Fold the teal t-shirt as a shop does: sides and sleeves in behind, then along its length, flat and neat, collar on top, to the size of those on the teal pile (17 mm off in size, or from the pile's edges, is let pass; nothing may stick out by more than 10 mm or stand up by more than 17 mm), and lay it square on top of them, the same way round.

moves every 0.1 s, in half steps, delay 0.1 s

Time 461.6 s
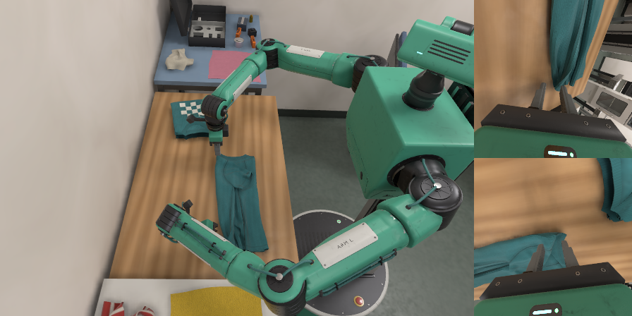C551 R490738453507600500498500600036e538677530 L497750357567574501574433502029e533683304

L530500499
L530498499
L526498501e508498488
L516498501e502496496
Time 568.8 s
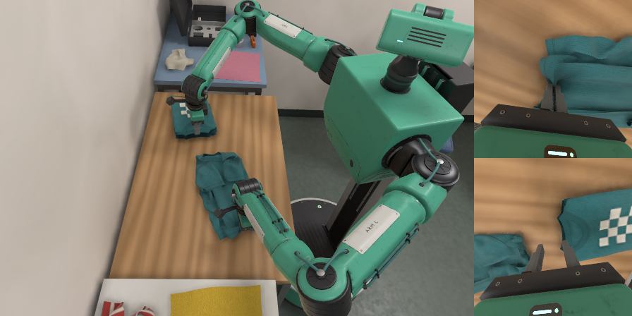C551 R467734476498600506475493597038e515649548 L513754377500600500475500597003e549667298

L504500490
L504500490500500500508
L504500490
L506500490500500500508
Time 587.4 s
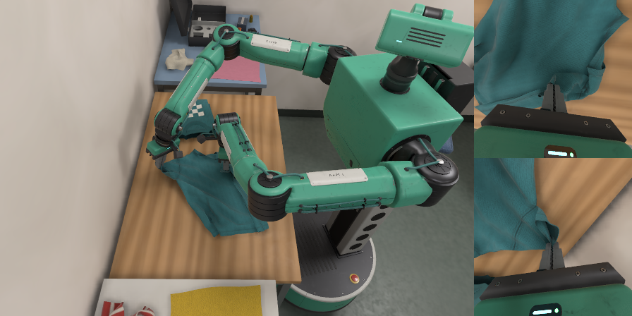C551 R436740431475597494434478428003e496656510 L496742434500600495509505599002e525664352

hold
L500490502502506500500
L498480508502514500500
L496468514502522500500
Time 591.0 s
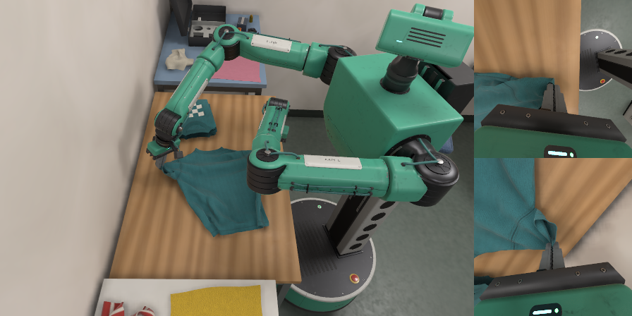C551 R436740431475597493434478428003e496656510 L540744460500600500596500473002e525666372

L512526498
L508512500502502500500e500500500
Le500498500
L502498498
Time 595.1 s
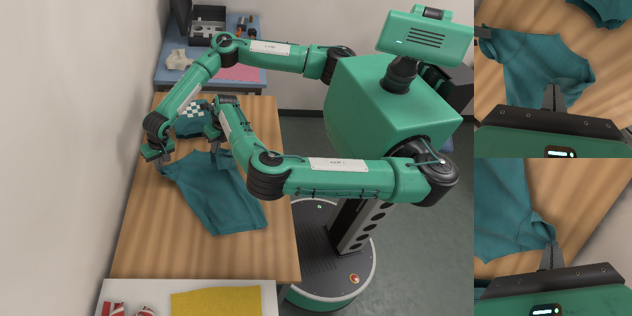C551 R435743431490599497422490439003e494660504 L483732444482598495577517562002e524657362

R502500498502504496500 L472542489502484508500
R502502498502504496500 L474542491502486506500
R502502498502504496500 L478540493502490504500
R502502498500504496500 L480536493502492504500
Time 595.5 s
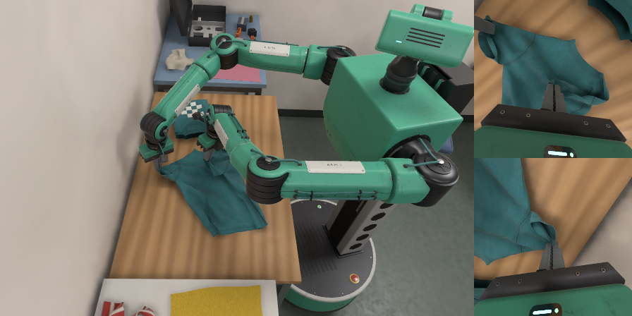C551 R435744431493600498420493441003e494660502 L477741442478597494568520570002e524663363

R502500500500504498500 L486530494502494504500
R502498500500502498500 L492522494502494502500e500514508
L496512496
hold
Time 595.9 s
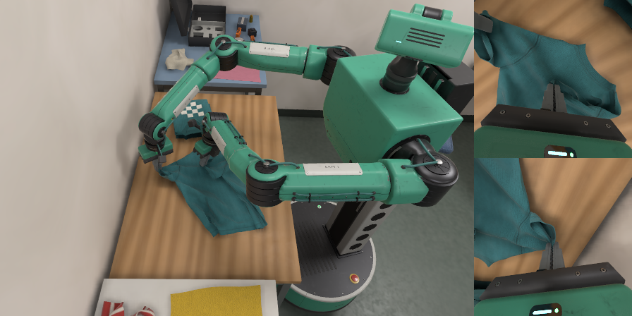C551 R435744431495600498418495443003e494661501 L474748441477597494565520574002e524667364

hold
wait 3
R504498498 L502496498
hold
hold
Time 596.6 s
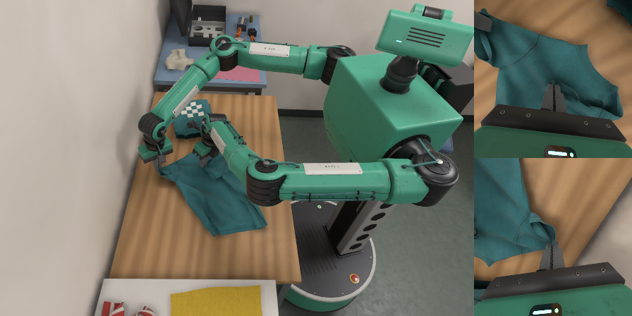C551 R435744431495600498418495443003e494661501 L473749440477597494564520574002e524667364

hold
hold
L502508498502500492500
L502518498505500482500
L502522498507500478500
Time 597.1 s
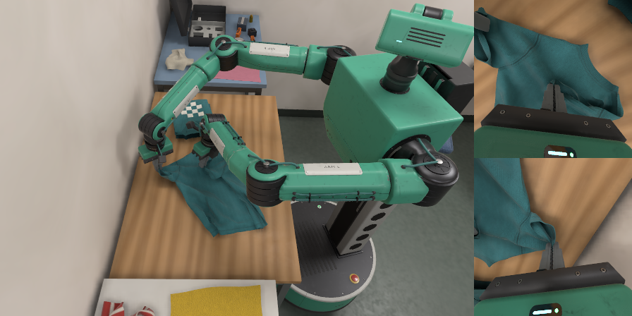C551 R435744431495600498418495443003e494661501 L473750440481598495565517574002e524668364

L502518498505500478510
L500510496504500486500
L498504494502500496510
L496500492
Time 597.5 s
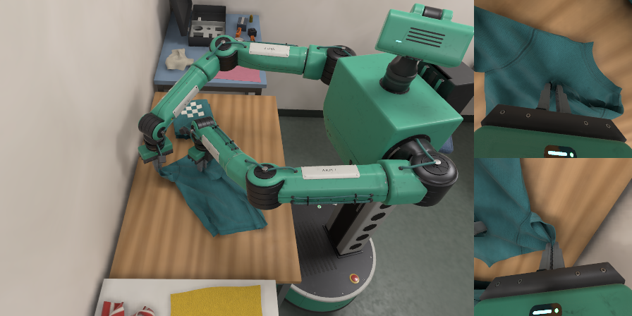C551 R435744431495600498418495443003e494661501 L472754440493600498566506575020e525673366

L496498492500500500508
L496498492
L496498492500500500506
L498496492
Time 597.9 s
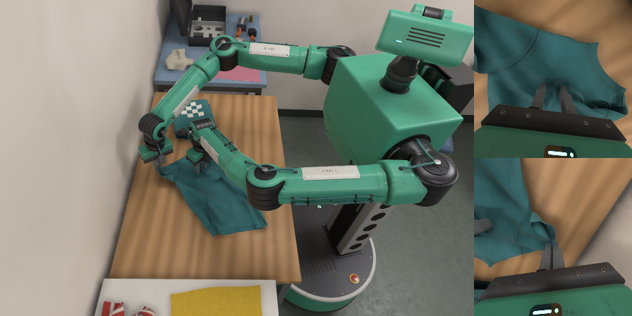C551 R435744431495600498418495443003e494661501 L471754438493600498566506575034e525674365

L498492492
L498480492500500502500
L500464490498502504500
L509442482498506504500e497460472
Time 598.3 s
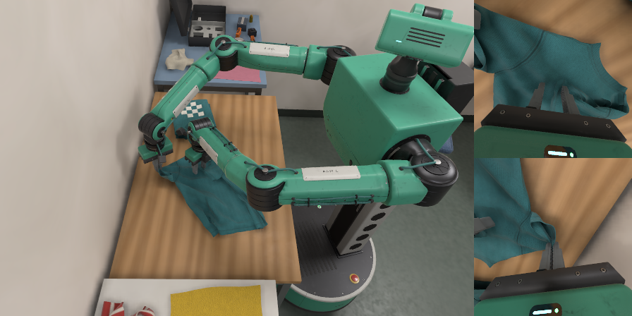C551 R435744431495600498418495443003e494661501 L470751437493600498566506575034e525673364

L523430473498510500500e497450462
L533434461500514498500
L542450452500514498500
L552462440500514496500
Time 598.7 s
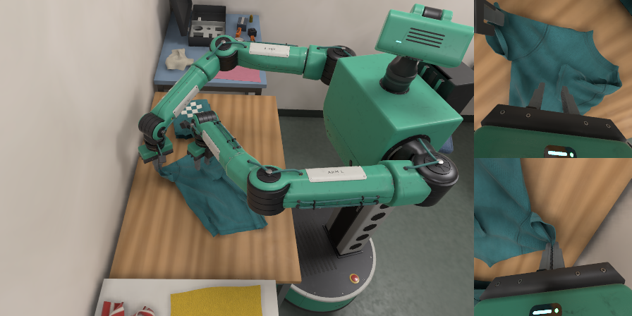C551 R435744431495600498418495443003e494661501 L475738431492600498572507569034e525664356

L560468434500516494500
L563472426500516494500
Re500504494 L567478424500516496500e525480413
L569484420500514496500e531482411
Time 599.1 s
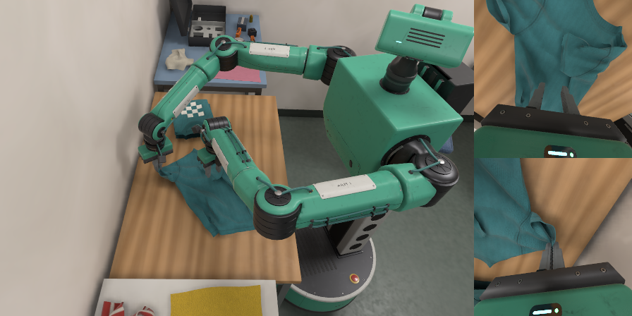C551 R435744431495600498418495443003e494661501 L486732417494600499579505561034e528659338

L565490420500514494500e535488413
L561496420500514494500e537498419
L557498422500512496500e539494425
L557500422500512496500
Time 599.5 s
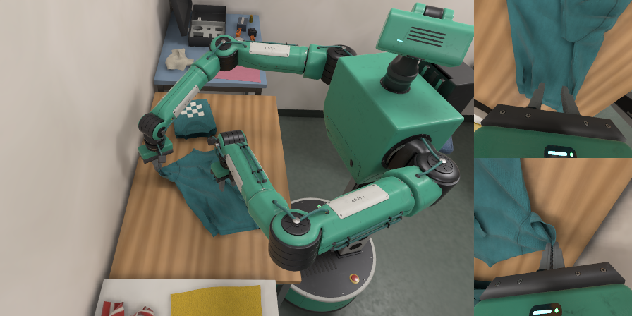C551 R435744431495600498418495443003e494661501 L498730403496600500585503553034e535655320

L553500422500512496500
L553502420500512496500
L551504420500510498500
L547506424500510498500
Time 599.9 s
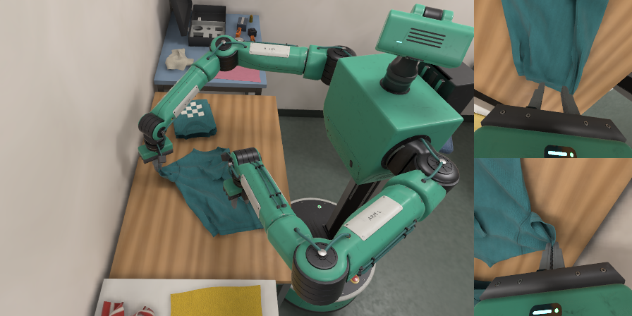C551 R435744431495600498418495443003e494661501 L510731384498600500589502545034e545655304

L544508428500510498500e554500444
L534508443500508498500e546498454
L525506457500506498500
L515504477
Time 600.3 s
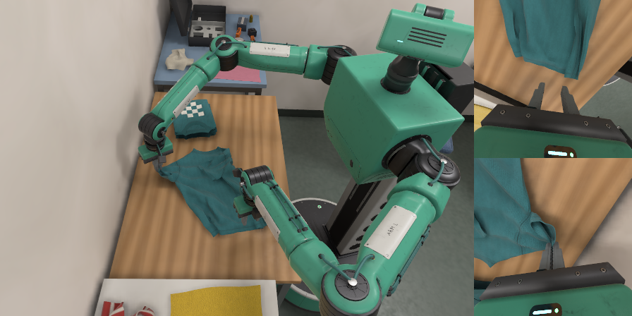C551 R435744431495600498418495443003e494661501 L518733371499600500592501539034e556655291

hold
hold
hold
hold
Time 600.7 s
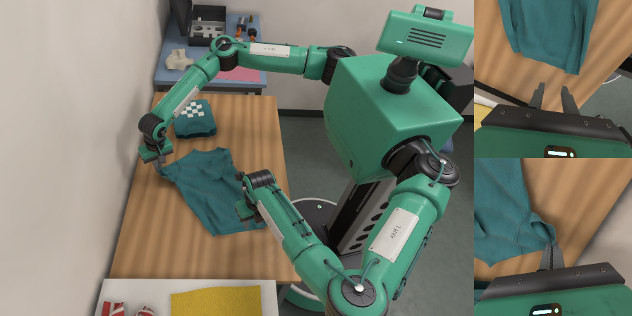C551 R435744431495600498418495443003e494661501 L519733369500600500592500538034e559655289

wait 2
L500500502
hold
L502498502
hold
L504498502
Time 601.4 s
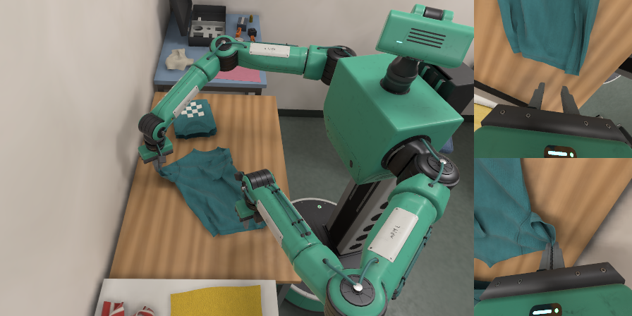C551 R435744431495600498418495443003e494661501 L519733369500600500592500538034e559655289

L508502508
L515508516500502500497
L523516525
L527522529500504500500
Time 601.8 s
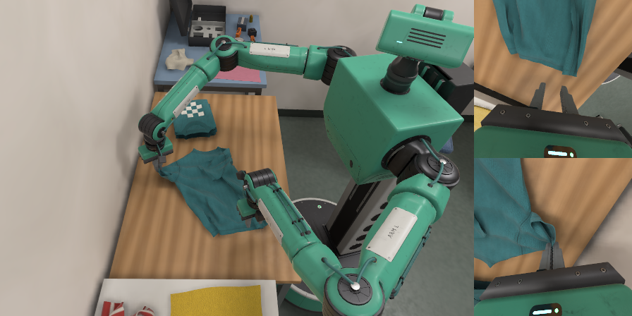C551 R435744431495600498418495443003e494661501 L521735371500600500593500538031e558656290

L527528531
L527534529500504500500
L523536527500504500500
L521536521500504500497
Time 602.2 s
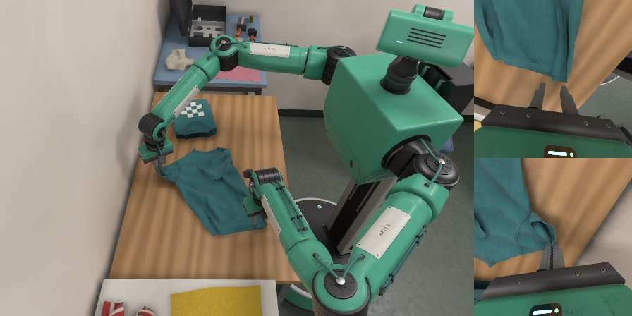C551 R435744431495600498418495443003e494661501 L526741377500600500594500535031e554660293

L515532516
L510524510500502500500e492514508
L506512506e494504506
hold
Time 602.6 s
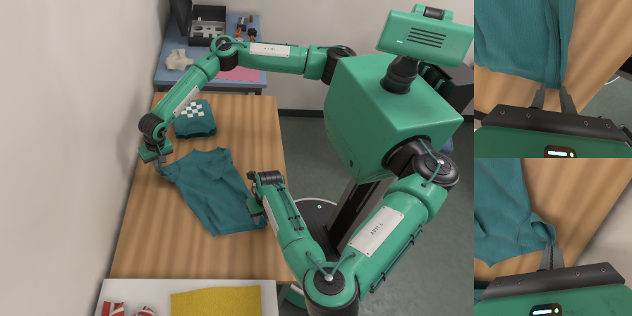C551 R435744431495600498418495443003e494661501 L528747380500600500594500534028e552664296

L502500500
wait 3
L502512500500500500497
L502524502
L502528502
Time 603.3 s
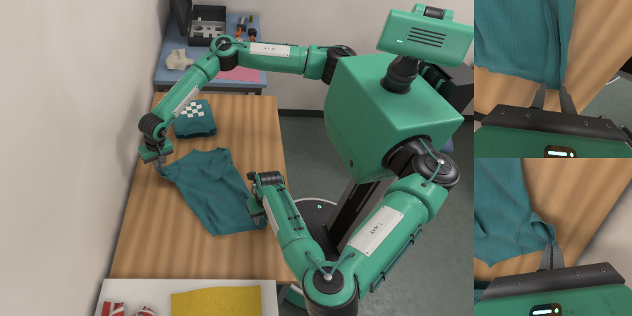C551 R435744431495600498418495443003e494661501 L528749380500600500594500534025e552665296

L500520500500500502497
L500512500500500502496
L502504500
hold
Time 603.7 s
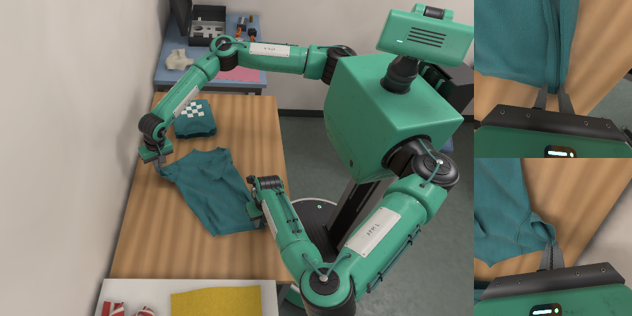C551 R435744431495600498418495443003e494661501 L528753380500600500594500534021e551668297

L502498500500500500495
hold
hold
L502500500
L502500500500500500495
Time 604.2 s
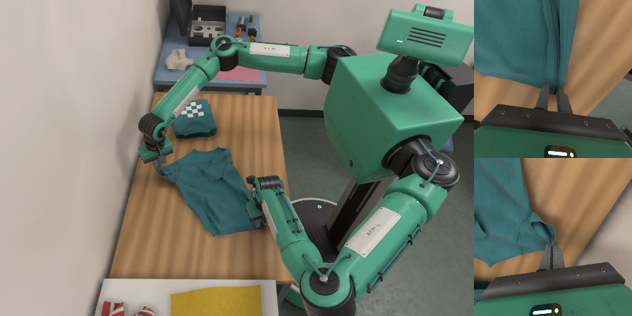C551 R435744431495600498418495443003e494661501 L528753380500600500594500534016e551668296

hold
hold
hold
L502498502500500500496
hold
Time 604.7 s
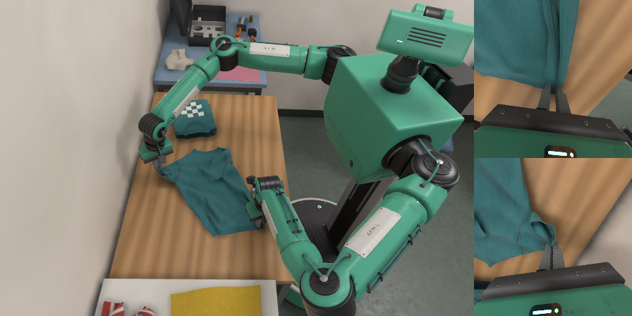C551 R435744431495600498418495443003e494661501 L528754380500600500594500534011e551668296

L502500500500500500503
L502500500
L502500500500500500495
hold
hold
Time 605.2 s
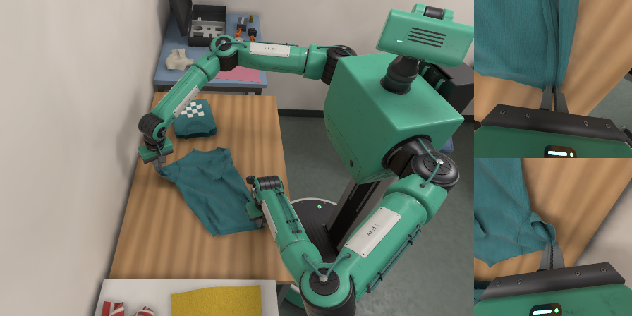C551 R435744431495600498418495443003e494661501 L528754380500600500594500534000e551668297

L502498500
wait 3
L502494500
L502488500
L498478498
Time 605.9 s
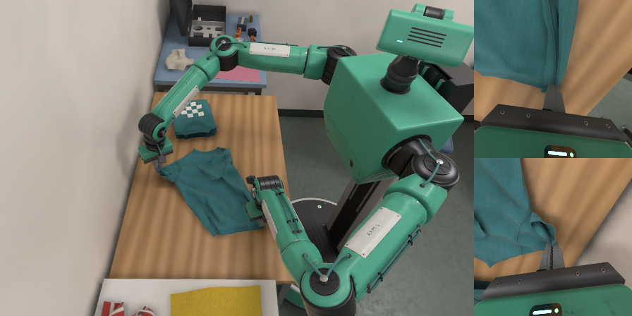C551 R435744431495600498418495443003e494661501 L528753380500600500594500534000e551668296

L494474494
L494482496
hold
L502498500
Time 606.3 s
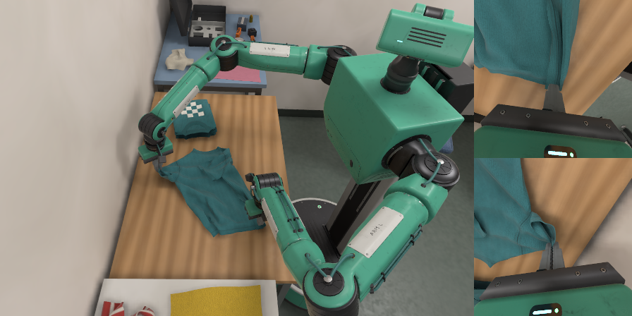C551 R435744431495600498418495443003e494661501 L527749380500600500594500534000e552665296

hold
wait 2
L498500500498500508520
L492500500494500514536
L490500498493500518500
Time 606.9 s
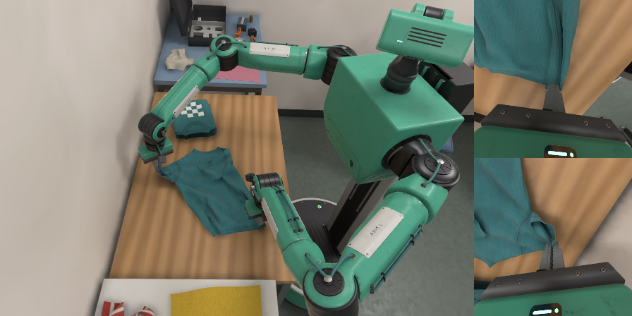C551 R435744431495600498418495443003e494661501 L527749379498600499594502534004e552665296

L490502496495500518500e494494506
L494510498496500512500
L498516500
L500518500
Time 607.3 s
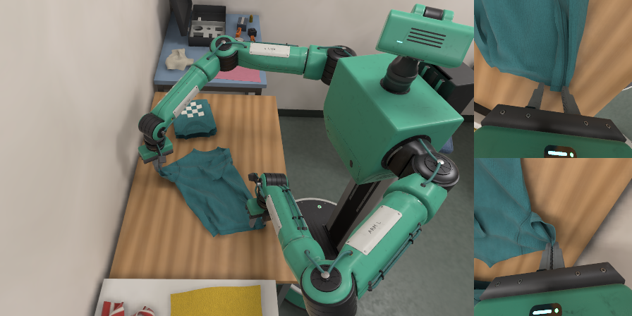C551 R435744431495600498418495443003e494661501 L525750379487599495593514533036e551665297

L502516500500500500494
L506510502
L508504502500500500494
L508500502
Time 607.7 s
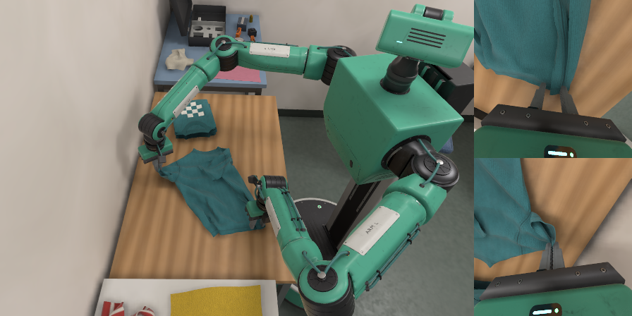C551 R435744431495600498418495443003e494661501 L525754379487599495593514533030e550667297

L508500502500500500494
L508500504
L508500504500500500493
L508500502
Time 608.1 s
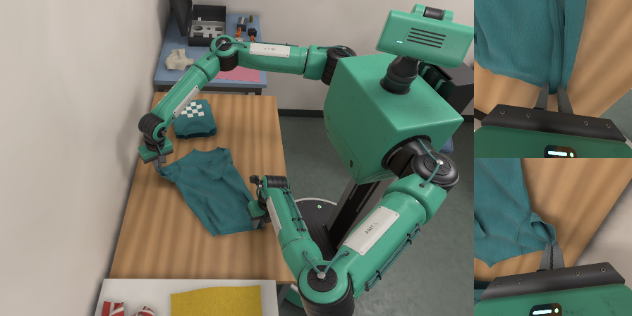C551 R435744431495600498418495443003e494661501 L526754379487599495593514533018e550667297

L508500502500500500497
L510500502
L510498504500500500495
hold
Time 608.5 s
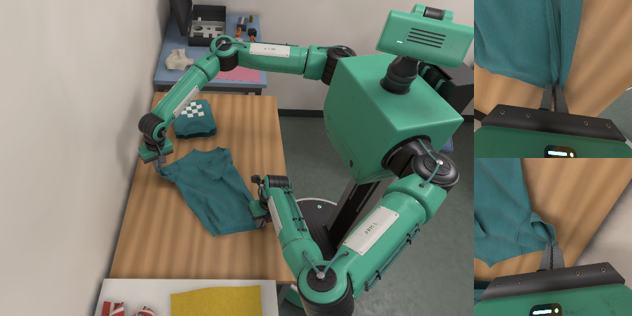C551 R435744431495600498418495443003e494661501 L527754380487599495593514533006e550668297

L504498502
hold
hold
L500492498502500498500
L496482494502500494500
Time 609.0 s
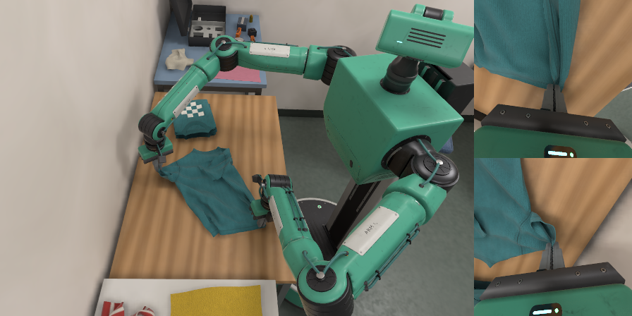C551 R435744431495600498418495443003e494661501 L528754380487599495593514533002e550668298

L490474490504500492500
L486472488504500492500
L490482492
L496492496500500498500
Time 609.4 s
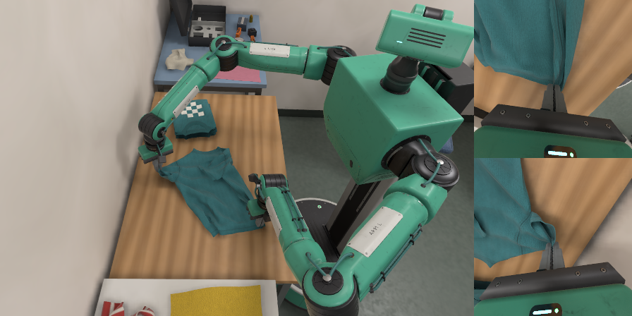C551 R435744431495600498418495443003e494661501 L526749379492600498594508534002e552665295

hold
hold
L500496496
R502500500 L496494490500502500500
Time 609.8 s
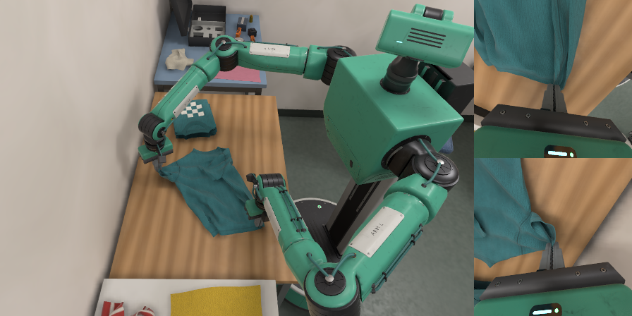C551 R435744431495600498418495443003e494661501 L525749378493600498594507534002e552664295

R504502498 L492494486
R504504498 L489492482500502498500
R502504498 L487492480
R502504500 L483494479500502498500
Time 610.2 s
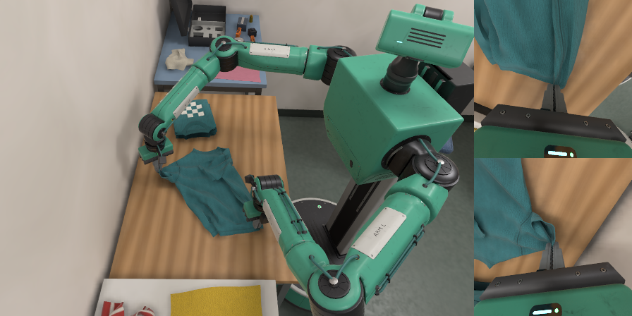C551 R435745430495600498418495443003e494662501 L524748375494600498594506532002e554663293

R502504498 L481496479502502498500
R504504498 L481498479502502496500
R504504498 L481500481502502496500e504490496
R504504498 L479500481502504496500e504492496
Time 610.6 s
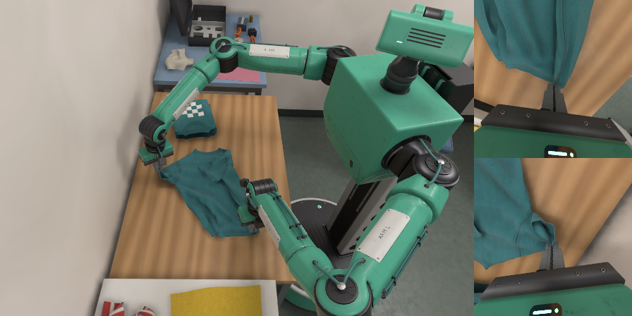C551 R435746430495600498418495443003e494662500 L520747371496600499595504531002e556662291

R502504498 L479500483502504496500
R502504496 L481502483500504496500
R504504496 L479504483500504498500
R504502498 L479506485
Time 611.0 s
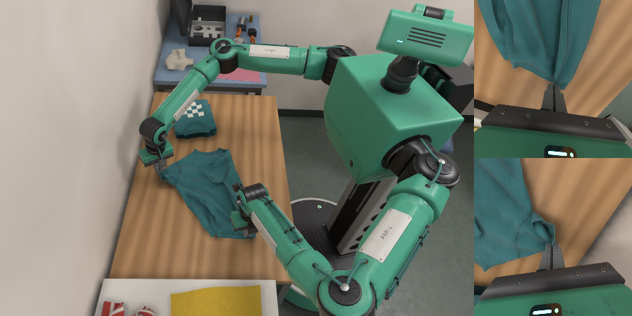C551 R435748429495600498418495443003e494663500 L515748367499600500596501529002e557661290

R504502498 L482510487500504500500
R502502498 L484512489500504500500
R502502498 L486512490
L490510494500502500500
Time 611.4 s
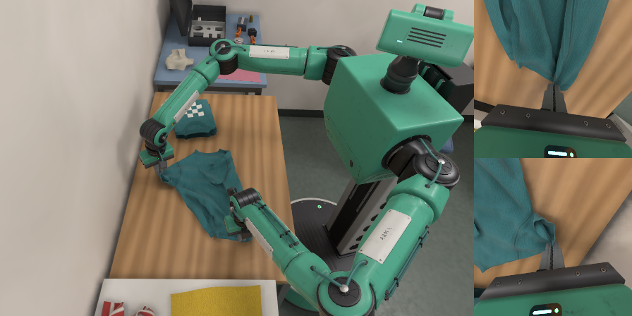C551 R436748429495600498418495443003e494664499 L511750364500600500597500526002e557662290

hold
hold
hold
hold
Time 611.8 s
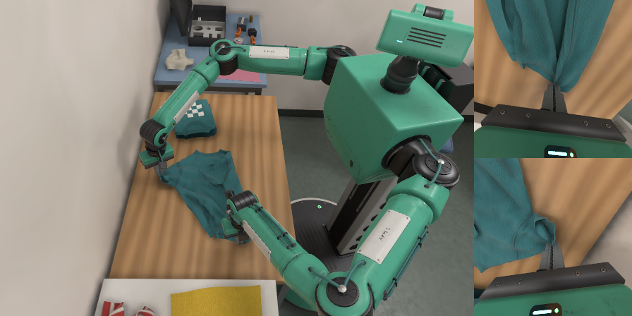C551 R436749428495600498418495443003e494664499 L509751363500600500597500525002e557663291

hold
R502500502
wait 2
R502496502
hold
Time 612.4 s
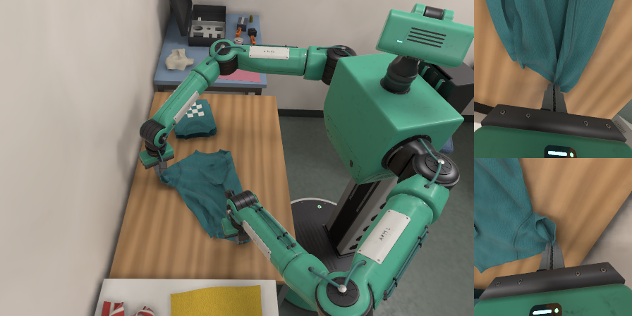C551 R436749429495600498418495443003e494664499 L509751363500600500597500525002e557663291

hold
L506494502
L512488504
L518482505
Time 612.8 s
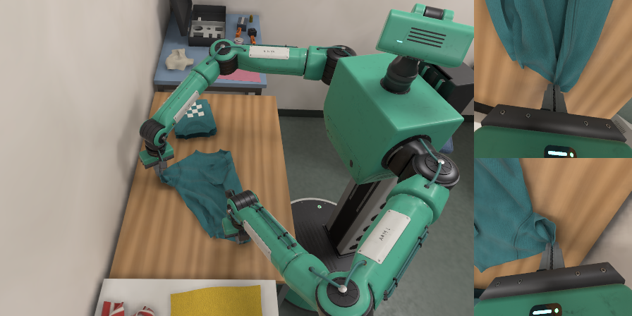C551 R436749429495600498418495443003e494664499 L510751363500600500597500525002e557663290

L524478507
L528480511
L530484511
L532488513500504500500
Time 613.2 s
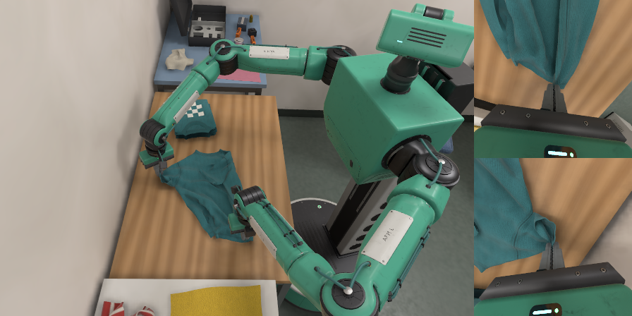C551 R436749429495600498418495443003e494664499 L514747364500600500597500525002e558661289

L533492515500506500500e496492504
L535494517500506498500
L535496519500506498500
L535496519500506500500
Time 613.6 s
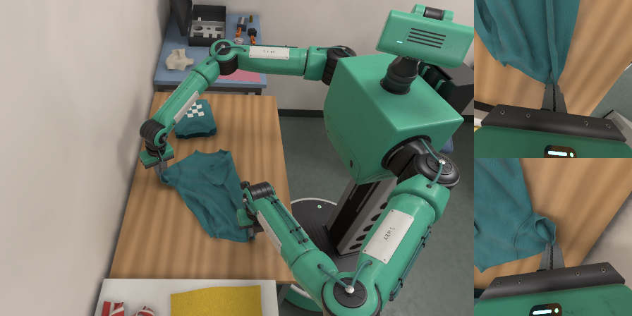C551 R436749429495600498418495443003e494664499 L521745368500600500598500522002e558660289

L535498519500508502500
L533500519500508506500
L531502517498508510500
L529504519498508514500
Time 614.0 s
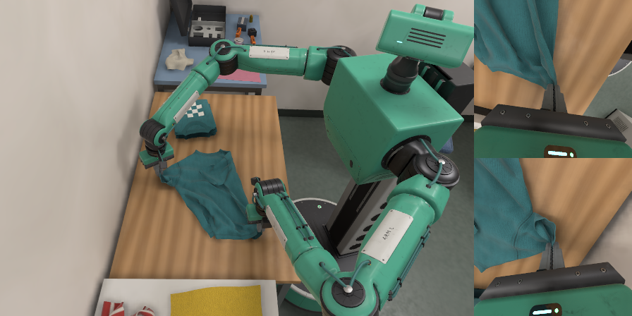C551 R436749429495600498418495443003e494664499 L528745372497600500599503517002e558660289

L529508519498510514500
L527510517498510514500
L525510515498508512500
L520508513498506510500
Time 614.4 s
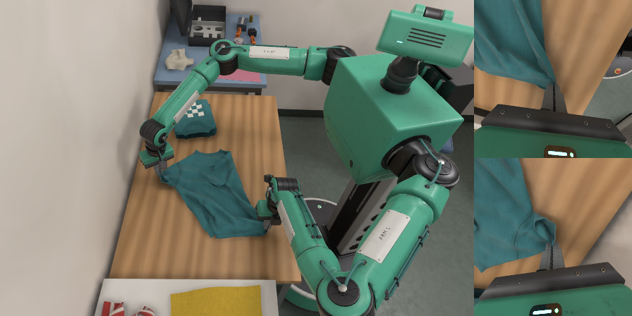C551 R436749429495600498418495443003e494664499 L533747375487599499599513510002e557663290

L514506510498504508500
L508502506
hold
hold
